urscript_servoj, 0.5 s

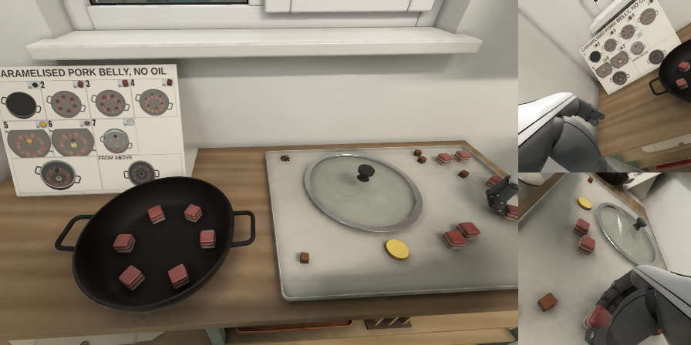R joints 96 108 -94 64 129 -78 -92, 276 -689 27, -10 -9 -99, 75 65 -14, 27, tips 15 24 124, 21 66 125, 4 66 125. L joints 82 70 -12 134 89 -115 51, 410 330 264, 0 0 -100, -100 0 0, 96, tips 15 12 123, 21 -106 124, 4 -106 125. Torso joints 150. Base. Head -26 42. Camera 218 -36 437, 67 -32 -66, -43 -90 0
servoj([1.6670, 1.8917, -1.6451, 1.1233, 2.2564, -1.3572, -1.6143]) # right
rq_move(184) # right
set_thumb([0.015, 0.024, 0.124]) # right
set_index([0.021, 0.066, 0.125]) # right
set_middle([0.004, 0.066, 0.125]) # right
servoj([1.4330, 1.2263, -0.2080, 2.3392, 1.5614, -2.0080, 0.8851]) # left
rq_move(0) # left
set_thumb([0.015, 0.012, 0.123]) # left
set_index([0.021, -0.106, 0.124]) # left
set_middle([0.004, -0.106, 0.125]) # left
set_torso([0.150])
set_base([0.000, 0.000, 0.0000])
set_head([-0.4467, 0.7253])

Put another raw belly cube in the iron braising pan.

servoj([1.6387, 1.9631, -1.3531, 1.3716, 2.1465, -1.4999, -1.3846]) # right
rq_move(232) # right
set_thumb([0.016, 0.039, 0.121]) # right
set_index([0.021, 0.057, 0.123]) # right
set_middle([0.004, 0.063, 0.124]) # right
servoj([1.4365, 1.2245, -0.2097, 2.3382, 1.5614, -2.0101, 0.8855]) # left
set_head([-0.4441, 0.7262])
